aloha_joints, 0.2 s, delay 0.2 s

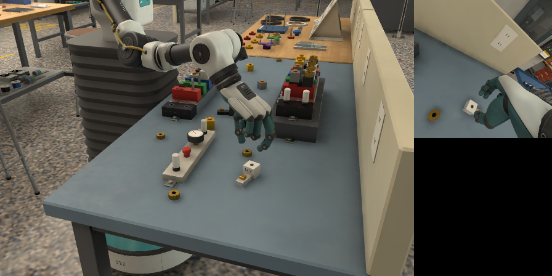R joints 48 34 57 24 -70 -1, 602 -552 90, 0 0 -100, 95 -31 0, 36, tips 15 21 124, 24 72 125, 7 72 125, -10 40 66, -21 39 60. Torso joints 355. Base. Camera 738 -1285 479, -28 84 -46, 95 31 -1
[0.836, 0.592, 0.996, 0.424, -1.219, -0.011, 0.37, 0.015, 0.021, 0.124, 0.024, 0.072, 0.125, 0.007, 0.072, 0.125, -0.010, 0.040, 0.066, -0.021, 0.039, 0.060, 0.355, 0.000, 0.000, 0.000]

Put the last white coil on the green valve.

[0.834, 0.586, 0.964, 0.423, -1.187, -0.021, 0.46, 0.015, 0.015, 0.124, 0.024, 0.078, 0.125, 0.007, 0.078, 0.125, -0.010, 0.040, 0.065, -0.022, 0.039, 0.059, 0.355, 0.000, 0.000, 0.000]
